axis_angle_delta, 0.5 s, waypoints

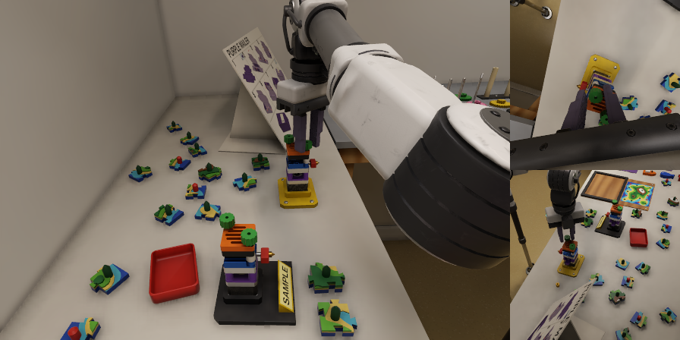R 615 -298 127, 1 -1 -100, 86 51 0, 26. Base. Camera 740 219 386, -4 -86 -51, -100 8 -5

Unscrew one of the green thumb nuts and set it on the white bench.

rotation: -0.01 0.00 1.00 34.1; gripper: 0.0
base: 0.0 0.0 0.0
